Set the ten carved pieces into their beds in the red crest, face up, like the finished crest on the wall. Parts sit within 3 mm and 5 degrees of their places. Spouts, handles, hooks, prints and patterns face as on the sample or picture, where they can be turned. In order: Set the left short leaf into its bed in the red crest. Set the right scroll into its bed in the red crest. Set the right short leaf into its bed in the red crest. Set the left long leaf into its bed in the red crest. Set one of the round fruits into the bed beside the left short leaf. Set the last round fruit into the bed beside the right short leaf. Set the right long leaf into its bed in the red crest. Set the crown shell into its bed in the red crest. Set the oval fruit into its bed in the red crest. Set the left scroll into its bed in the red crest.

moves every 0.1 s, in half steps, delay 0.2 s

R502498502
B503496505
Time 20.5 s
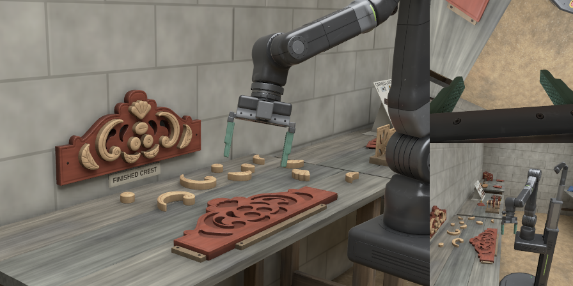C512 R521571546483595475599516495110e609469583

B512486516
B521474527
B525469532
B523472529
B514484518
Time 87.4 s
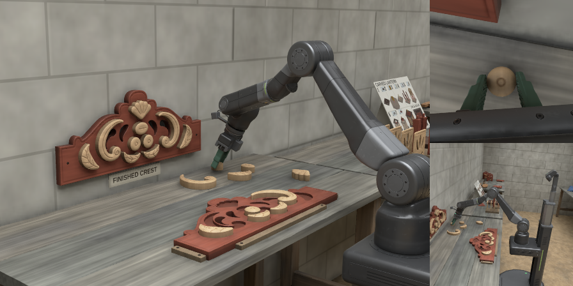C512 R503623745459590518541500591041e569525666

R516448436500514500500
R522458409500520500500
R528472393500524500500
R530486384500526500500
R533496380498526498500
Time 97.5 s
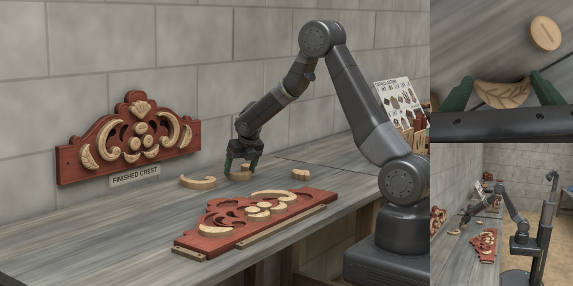C512 R521625725482590539591500542083e573511648

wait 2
R502494498
R502482498
R503464497500498500500
R506450489500494500500
R517442471500482500500
R529444451500468500500
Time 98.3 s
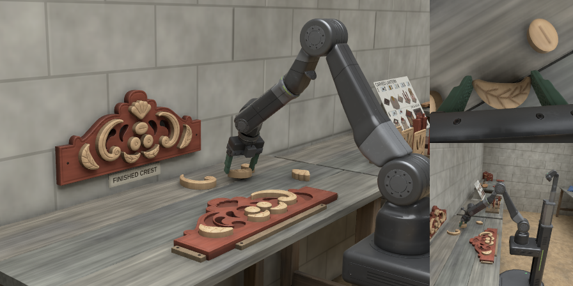C512 R521622725482591538590500543083e575509647

R539458433500456500500
R546472420500446500500
R552486411500442500500
R555494408498440500500
R555500408498438500500
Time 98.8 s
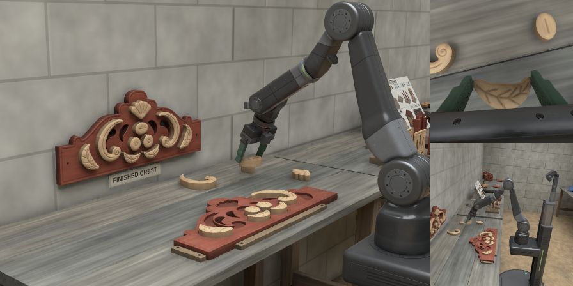C512 R530610710470590531571500570083e590498635

R553500407500438500500
R553500407500438500500
R553502407498438498500
R555504408498438498500
R555508410498440500500
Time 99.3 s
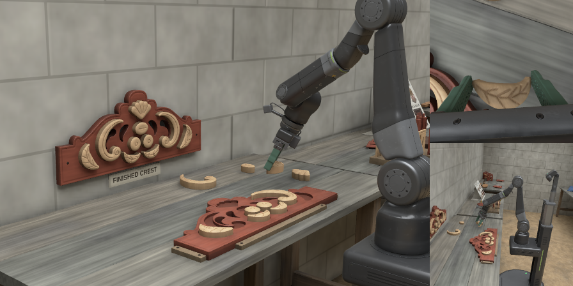C512 R545609685458590510521499598083e606491623

R550512415498442500500
R545514424498448500500
R536514438498460500500
R526514457500472500500
R513510476500484500500
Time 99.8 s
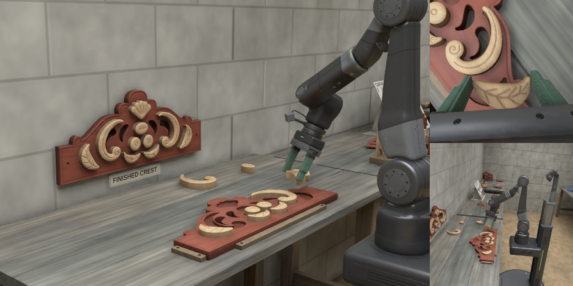C512 R559611662459590486467499594083e614489616

R504506493
hold
R500502500
hold
hold
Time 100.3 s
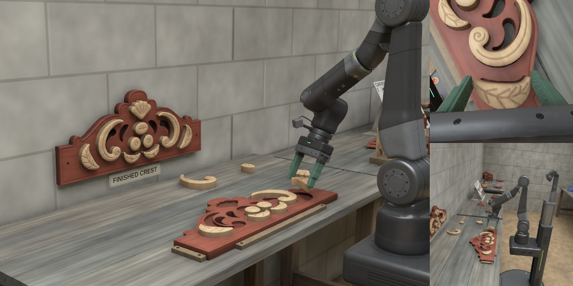C512 R562614656461590480454499589083e615489616

hold
hold
hold
R500500502
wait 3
R500506498
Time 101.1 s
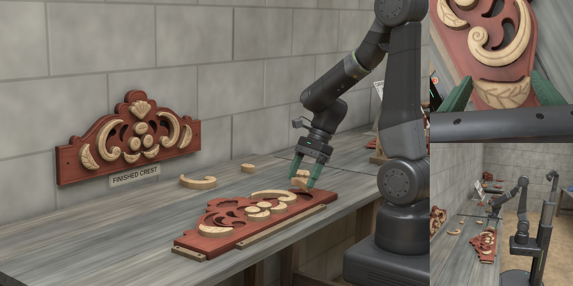C512 R562614656461590480454500589083e614489616

R500514498
R500520500500498498500
R502520500
R500518500
R500516500
R500512498
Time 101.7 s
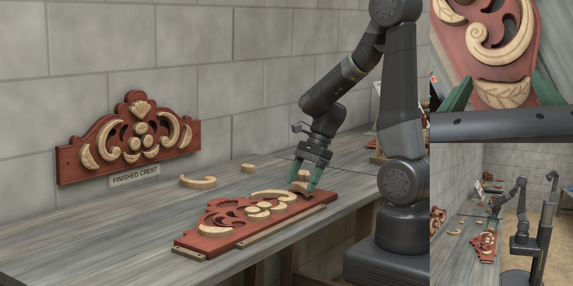C512 R562618656462590480453500588083e611490619

R500510498
R500508498
R500506500
hold
hold
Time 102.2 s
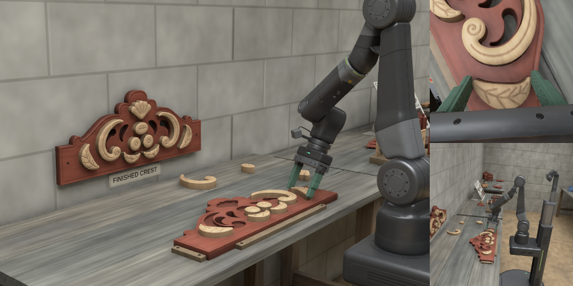C512 R562622656462590480453500588083e609490622

hold
R500500498500500500512
hold
hold
hold
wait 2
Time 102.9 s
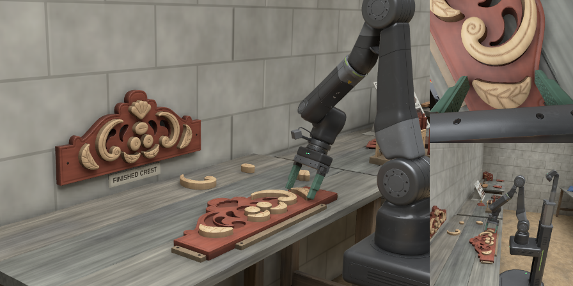C512 R562622656462590480453500588095e608490622

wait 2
R504492501
R509482504
R514470509500502500500
R519462516500504500480
R523458536500512500500
R527460561500520500500
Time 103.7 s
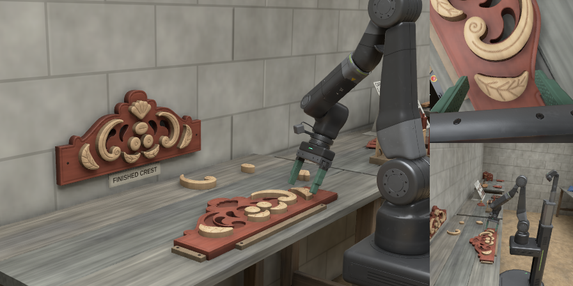C512 R564617658462590481454500589095e612490620

R530472587500530500500
R530484607500540498500
R528496617500546498500
R525506618500548498500
R522514622501548496500
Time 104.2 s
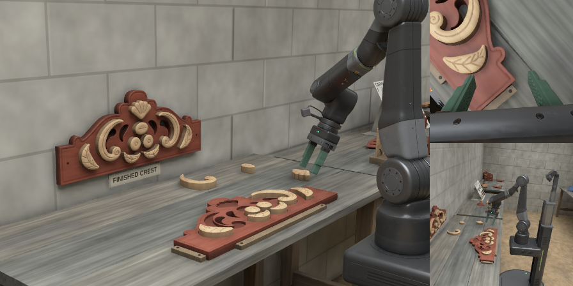C512 R572609680459591491480500598075e615489621

R518520621501546496500
R514524614502544498500
R510528603502542498500
R507528581500532498500
R502524558500522498500
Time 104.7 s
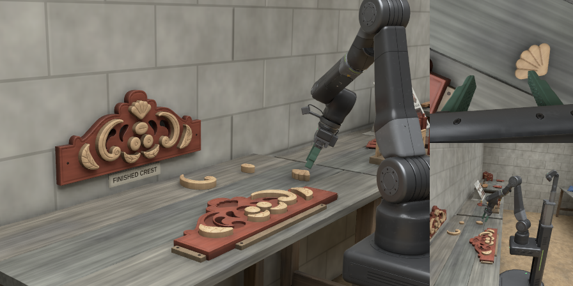C512 R577614712460591509523501597075e611494639

R497516530502512500500
R496510509502504500500
hold
hold
R500498498
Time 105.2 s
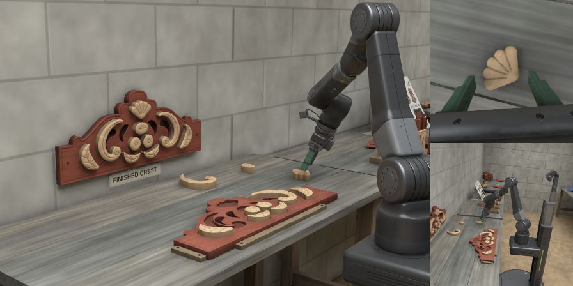C512 R577619723463592514537500593075e608499650

hold
hold
hold
R499498496
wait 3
R498506498500502500500
R494514499
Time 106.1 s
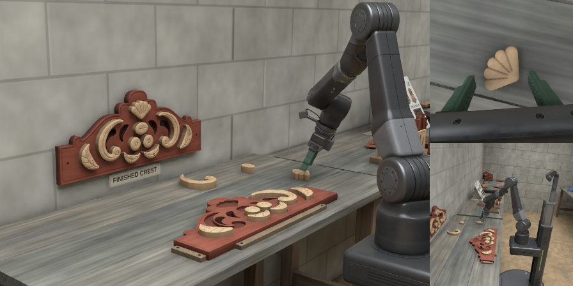C512 R577619723463592515537500593075e607499650

R491522502
R491526504502502500460
R491524502500502500460
R494514501500500500460
R496506499
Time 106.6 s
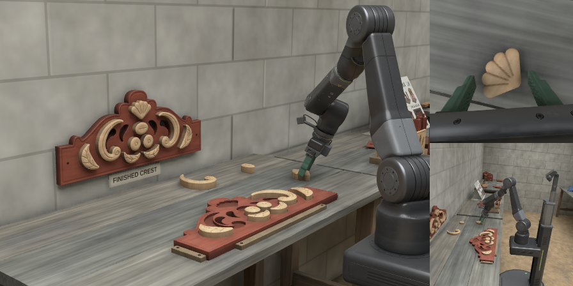C512 R575625724463592515538500592075e606500653

hold
R500498498500500500460
R500498498500500500490
R500498498500500500490
R500498498500500500490
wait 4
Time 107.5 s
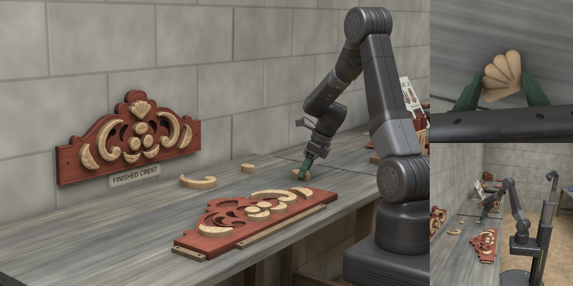C512 R575626724463592515538500592056e605502655

R500490498
R500478498
R497462495500502500500
R491452494502504500500
R474446488502508500500
R455448482500514500500
R440460474500518500500
